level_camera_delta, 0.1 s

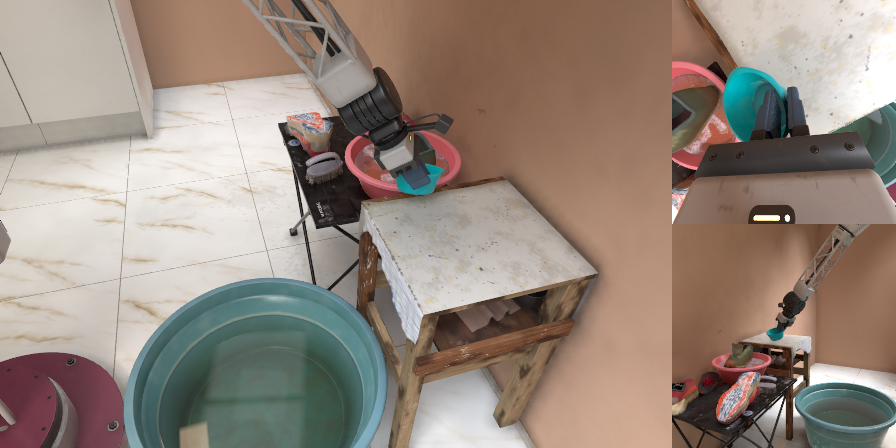R 167 530 765, 57 82 -5, -13 3 -99, 12. Camera 746, 0 65 76, 100 -1 0

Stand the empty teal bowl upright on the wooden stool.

R511510466518505498496
